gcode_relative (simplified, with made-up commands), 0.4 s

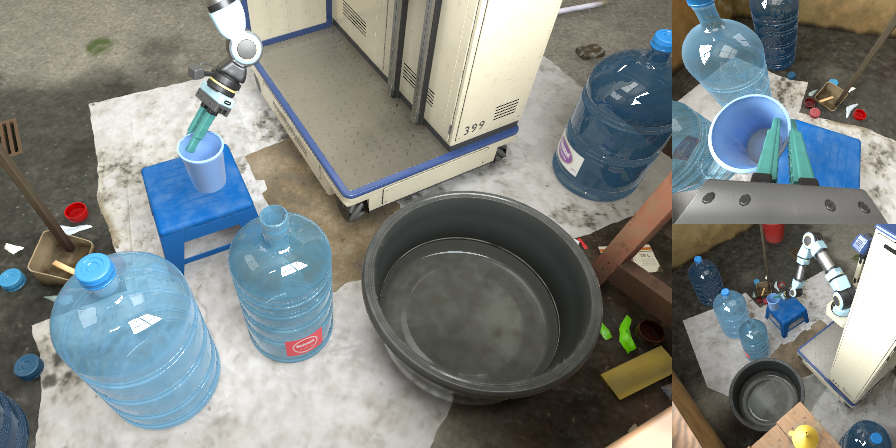R 293 -642 427, 22 -72 -66, -97 -23 -8, 10. Camera 1199 -730 1241, -55 27 -79, 45 89 -1

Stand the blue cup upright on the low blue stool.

G91 G1 X-75.3 Y-3.2 Z-56.0 A0.5 B-0.6 C-9.1 S6.5
